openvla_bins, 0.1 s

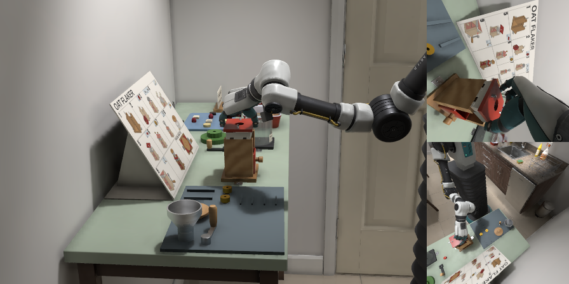R 72 -52 1570, 11 51 85, -99 -1 13, 51, tips 16 2 125, 16 90 126, 7 45 63, -10 42 56, -22 42 51. Base. Camera 609, -4 -95 -32

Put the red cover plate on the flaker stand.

128 129 128 128 128 128 116 127 116 128 128 139 128 128 128 128 128 128 128 128 128 128 128 128 128
